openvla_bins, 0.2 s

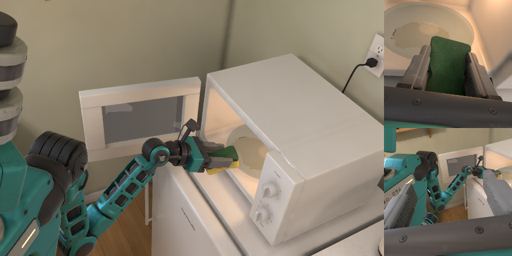R -69 238 458, -18 -61 77, 98 -10 15, 94. L 88 77 1147, 86 7 50, 34 64 -69, 48. Camera 1794, 7 -75 -66

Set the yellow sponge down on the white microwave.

128 128 128 128 128 128 255 125 120 98 128 139 133 128
